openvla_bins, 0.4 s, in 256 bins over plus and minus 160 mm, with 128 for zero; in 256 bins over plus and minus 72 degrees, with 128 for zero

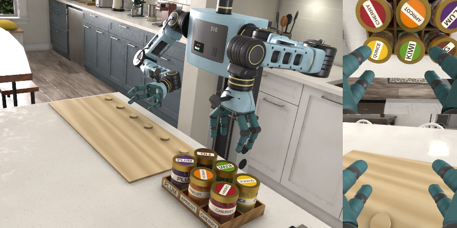R -115 -50 1315, -55 42 -72, -83 -27 48, 79, tips 19 -48 131, 19 48 131, -19 48 131, -19 -47 131. L 150 61 875, -9 93 37, -60 -35 72, 70, tips 18 43 131, 19 -43 131, -19 -43 131, -19 43 131. Base. Camera 576, 9 -92 -38

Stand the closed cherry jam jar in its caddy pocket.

128 128 128 128 128 128 180 128 128 128 128 128 128 128 128 128 128 128 128 134 100 152 128 128 128 158 128 128 128 128 128 128 128 128 128 128 128 128 128 128 128
